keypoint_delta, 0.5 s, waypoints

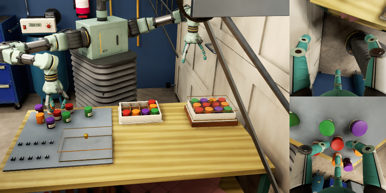R -446 687 1252, 0 100 0, -98 0 -18, 49, tips 0 -32 146, 28 16 147, -28 16 147. L 273 534 1587, 0 100 0, -62 0 -78, 142, tips 0 82 147, 71 -41 147, -71 -41 147. Base. Camera 769, 0 45 89, 100 0 0

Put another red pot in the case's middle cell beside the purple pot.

R502511501495500499503500501t500500500i500500500m500499500 L501500501 B500500500
